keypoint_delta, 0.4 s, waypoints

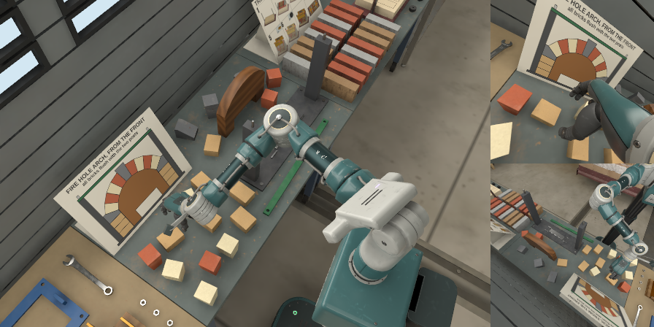R -216 1228 524, -9 99 -8, -70 -1 72, 70, tips 15 4 124, 24 89 126, 6 90 125, -10 41 66, -21 39 59. Base. Camera 1369, 0 86 51, 100 -1 0

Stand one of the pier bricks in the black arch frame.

R476553479496499498497499499t500500500i500500500m500500500r500500500l500500500
